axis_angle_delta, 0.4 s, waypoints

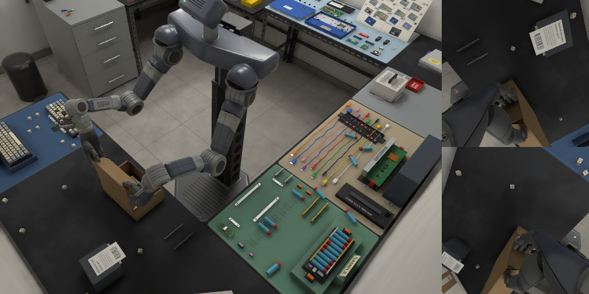R 603 -103 974, 18 90 -40, 2 -41 -91, 58, tips 13 11 124, 21 81 125, 5 87 124, -12 88 122, -28 88 109. L 603 107 971, 17 -90 -40, -2 -41 91, 64, tips 13 -8 125, 21 -85 126, 5 -89 125, -12 -90 121, -28 -94 108. Base. Camera 937 832 2075, -51 -42 -75, -67 75 3

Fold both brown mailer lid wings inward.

right position: 0.1 0.2 0.1; rotation: -0.15 -0.37 0.92 3.6; gripper: 4.2; thumb: 0.3 0.8 0.0; index: 0.0 -0.2 0.0; middle: -0.1 -0.4 0.0; ring: 0.0 -0.1 0.0; little: 0.0 0.2 -0.1
left position: 0.1 -0.1 0.2; rotation: 0.20 -0.34 -0.92 3.5; gripper: 4.8; thumb: 0.2 -0.6 0.0; index: 0.0 0.1 0.0; middle: -0.1 0.4 0.0; ring: 0.0 0.1 0.0; little: 0.0 0.0 0.0
base: 0.0 0.0 0.0
